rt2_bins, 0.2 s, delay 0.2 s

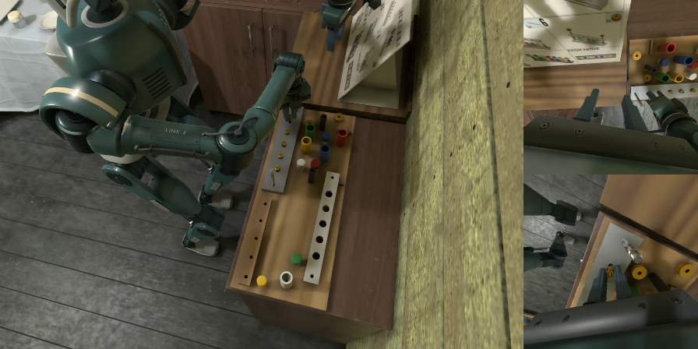R 408 117 61, 0 0 -100, 80 60 0, 15. L 506 267 231, 0 -1 -100, -29 -96 1, 42. Base. Camera 543 -555 917, -18 46 -87, 97 24 -7

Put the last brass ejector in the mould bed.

0 128 128 122 128 128 128 254 128 128 128 128 128 128 158 128 128 128
